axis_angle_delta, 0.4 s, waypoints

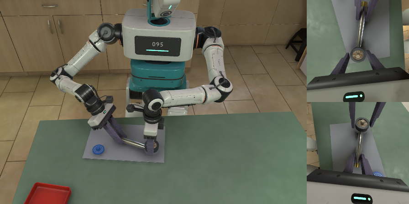R 458 -131 24, 17 54 -82, 95 -31 0, 23. L 501 1 48, -1 -1 -100, -100 4 1, 69. Base. Camera 1171 42 926, -73 -4 -69, -7 100 1

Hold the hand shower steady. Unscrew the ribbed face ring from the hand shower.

right position: 0.0 0.0 0.0; rotation: 0.56 0.14 0.82 0.1; gripper: 0.0
left position: 0.0 0.0 0.0; rotation: 0.00 -0.01 -1.00 44.8
base: 0.0 0.0 0.0
